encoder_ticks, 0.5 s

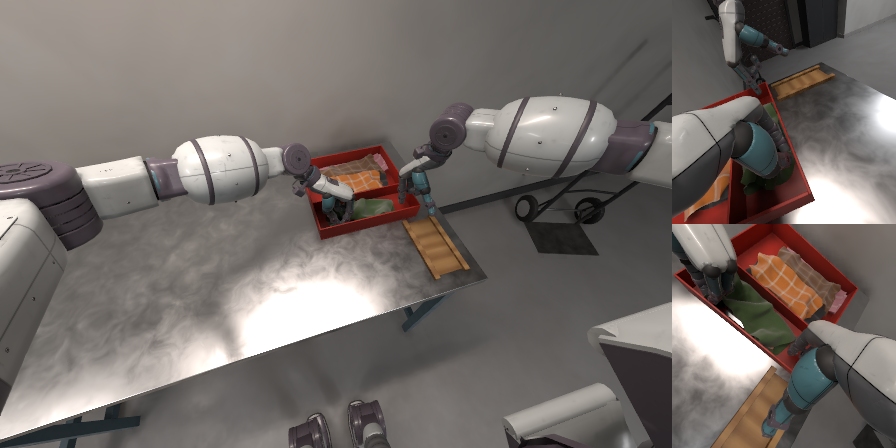R joints 89 70 -88 108 78 -70 29, 569 -375 104, -50 -5 -86, 84 18 -50, 83, tips 21 -14 152, 22 126 154, 9 54 93. L joints 94 21 -101 86 111 -46 -34, 601 -143 53, -25 0 -97, -1 100 0, 0, tips 22 -48 152, 25 -68 154, 9 -56 79. Torso joints 512. Base. Head -14 54. Camera 164 -18 672, 56 -14 -81, -25 -97 0
3066,2846,1049,3280,2934,1252,2378,83,21,-14,152,22,126,154,9,54,93,3119,2288,893,3030,3310,1528,1661,0,22,-48,152,25,-68,154,9,-56,79,512,0,0,2048,1885,2668

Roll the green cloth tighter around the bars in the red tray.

3066,2847,1050,3281,2934,1251,2378,83,21,-14,152,21,129,153,9,54,93,3122,2294,894,3042,3304,1536,1673,0,25,-76,140,30,-41,141,9,-55,79,512,0,0,2048,1886,2668
